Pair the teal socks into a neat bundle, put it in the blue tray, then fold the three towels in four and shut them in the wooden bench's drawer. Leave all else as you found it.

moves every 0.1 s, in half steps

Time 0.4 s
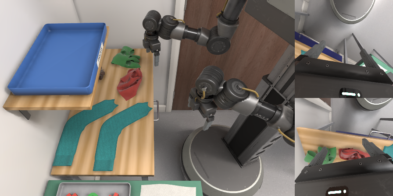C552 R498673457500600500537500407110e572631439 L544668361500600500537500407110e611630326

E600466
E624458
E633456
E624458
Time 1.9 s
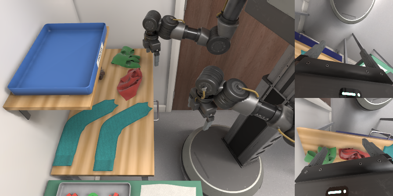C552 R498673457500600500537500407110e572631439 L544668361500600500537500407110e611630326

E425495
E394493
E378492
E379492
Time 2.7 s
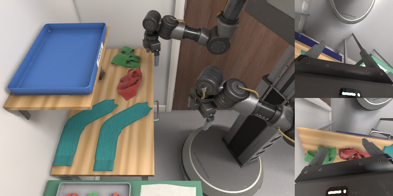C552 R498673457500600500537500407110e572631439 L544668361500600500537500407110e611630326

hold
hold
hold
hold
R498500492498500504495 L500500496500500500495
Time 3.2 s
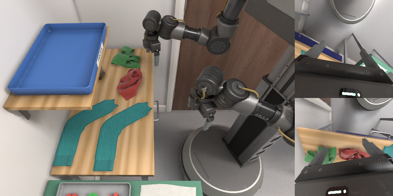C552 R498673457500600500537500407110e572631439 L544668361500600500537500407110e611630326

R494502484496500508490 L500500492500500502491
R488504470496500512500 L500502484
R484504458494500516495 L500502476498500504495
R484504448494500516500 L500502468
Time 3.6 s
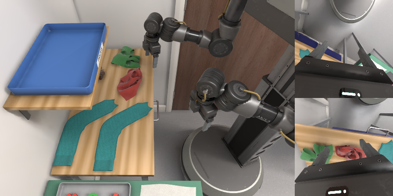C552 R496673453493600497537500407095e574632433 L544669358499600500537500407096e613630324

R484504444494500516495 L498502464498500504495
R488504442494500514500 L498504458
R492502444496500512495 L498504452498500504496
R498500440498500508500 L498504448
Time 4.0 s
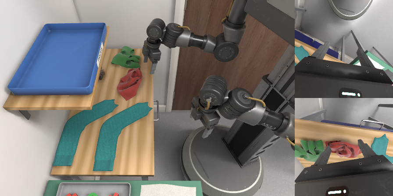C552 R493674440482598493537500407085e578631426 L543669349496600498537500407087e615631320

R506500438498500504496 L498504444498500504495
R512500434 L498504440498500504500
R516500428498500500495 L498506436498500504495
R520500422 L498506436498500504500
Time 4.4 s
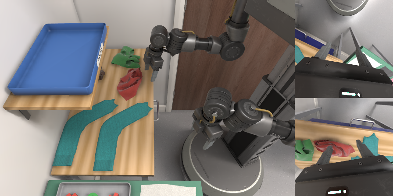C552 R494674427480598492537500407076e583631429 L543670338494600498537500407077e619631315

R522500418500500502496 L496504436498500504496
R526500414 L496506432498500504500
R530500410498498502495 L498506432498500506495
R532500408 L498506434498500506500
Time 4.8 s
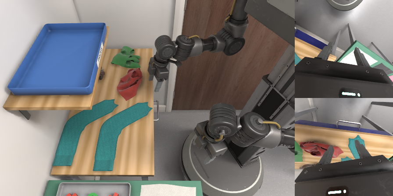C552 R500674407479597493537501407067e584632438 L542672322490599497537500407068e623632313

R534498406498500500496 L496504432496500504495
R534498408 L496506434496500504500
R534500410498500500495 L496506436498500504496
R534500412 L498506438498500504500
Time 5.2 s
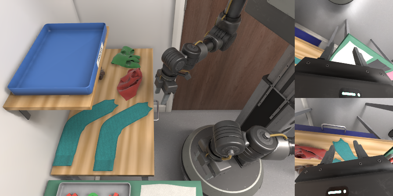C552 R507674388478597492536501407058e576631445 L541673308487599495536500407059e625632311

R534498416498500500496 L498504442498500504495
R532498422 L498504446498498504500
R530498426500498500495 L498502450498498504495
R528500434 L498502456498500504500
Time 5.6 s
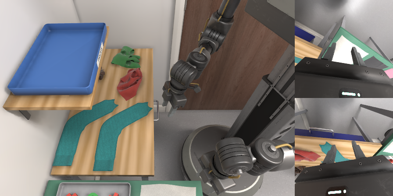C552 R515674371478597492537501407049e566630441 L541674296484599494537500407049e625632312

R524500442498500500496 L498504462498500504496
R522500452 L498504468
R518498460498500500495 L498502474498500502495
R512498472 L500500482498500504500
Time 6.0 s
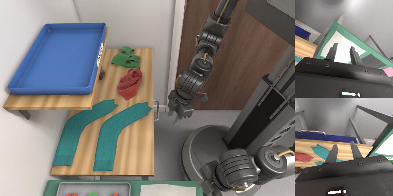C552 R519674360478597491537500407040e561630436 L540674289482598493537500407040e624632312

R508500482 L500500488
R504500492
hold
hold
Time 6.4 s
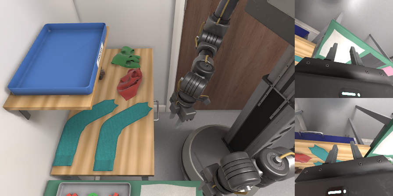C552 R520674358478597491537500407040e560630434 L540674288481598493537500407040e625632313

hold
B500500499
B500500491
B500500476
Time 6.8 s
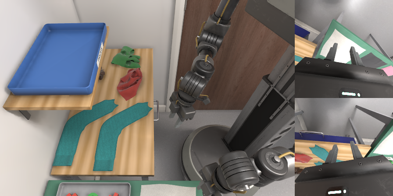C552 R520674359478597491535500406040e561630435 L539674289481598493535500406040e624632312

R500500502 B500500459
B500500446
R500500504 L498498504 B500500437
L498498502 B500500431
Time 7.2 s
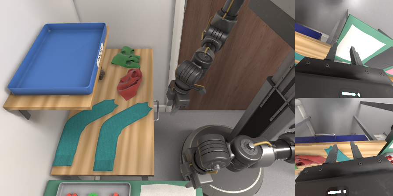C552 R518674377477597495519500402040e570630443 L524674304480598496519500402040e614632313

R500500502 B500500433
B500500439
B500500447
B500500460
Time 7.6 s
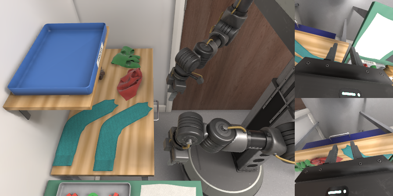C552 R518674395476597499502500400040e582630452 L512674322479598500502500400040e601632315

R499500498 B500500476
L501500497 B502500492
R500498496 B511500500
L500502496 B525500502
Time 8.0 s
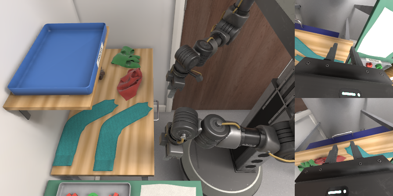C552 R517674397475597500499500400040e583630453 L509674325479598500499500400040e597632316

B539500501
L490506502 B550500500
B558500500
B560500500
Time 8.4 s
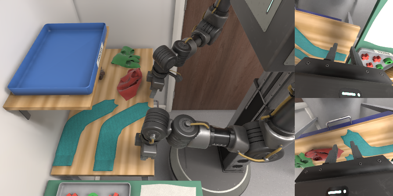C552 R493674398476597500499500400040e563630453 L486674325479598500499500400040e577632316

B558500500
B552500500
B543500500
B530500500
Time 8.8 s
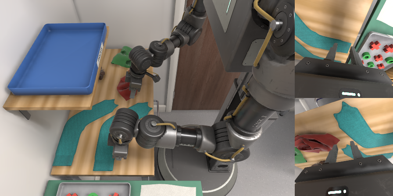C552 R472675398476597500499500400040e541630453 L464675325480598500499500400040e555632316

R504498500 B515500500
R506498500501500502500
hold
R504496500
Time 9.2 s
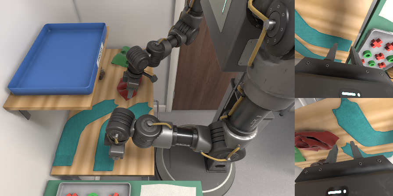C552 R471674398476597500499500400040e537630454 L463674325479598500499500400040e551632316

hold
hold
hold
hold
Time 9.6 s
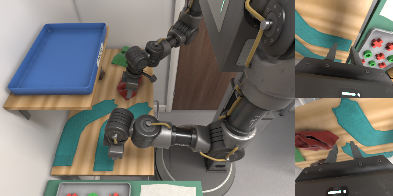C552 R470674398476597500499500400040e537630454 L463675325479598500499500400040e551632316

hold
hold
hold
E504502
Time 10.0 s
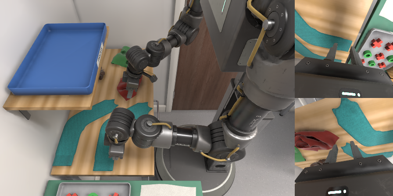C552 R471674398476597500499500400040e537630454 L463674325479598500499500400040e551632316

E524514
E554531
E584548
E599556
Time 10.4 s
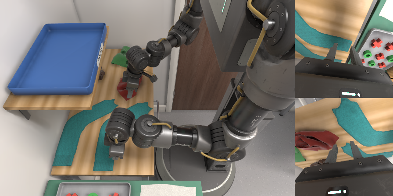C552 R471674398476597500499500400040e537630454 L463674325479598500499500400040e551632316

E593552
E567537
hold
hold
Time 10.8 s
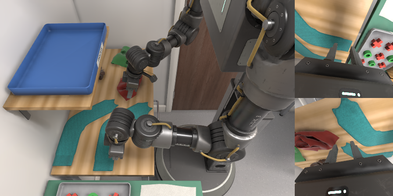C552 R471674398476597500499500400040e537630454 L463674325479598500499500400040e551632316

hold
hold
hold
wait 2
R500506500e500506500 L500506500e500506500
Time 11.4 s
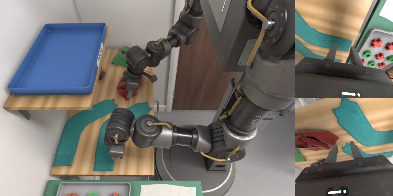C552 R471674398476597500499500400040e537630454 L463675325479598500499500400040e551632316

R500522500e500522500 L500522500e500522500
R500538500e500538500 L500538500e500538500
R500546500e500546500 L500546500e500544500
R500546500e500544500 L500546500e500544500
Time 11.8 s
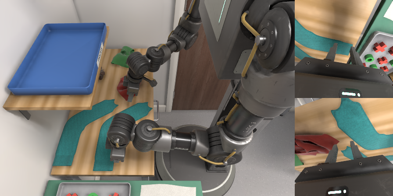C552 R471683398476597500499500400040e537636454 L463683325479598500499500400040e551638316

R500538500e500542500 L500538500e500542500
R500522500e498528500 L500522500e500530500
L500508500
hold
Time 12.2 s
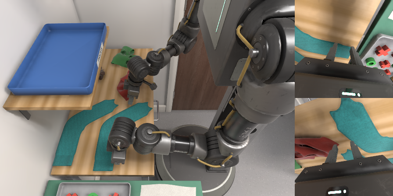C552 R471687398476597500499500400040e536642454 L463687325479598500499500400040e551644316

hold
hold
hold
R498502500 L496500499
R494502499500500498500 L488502500
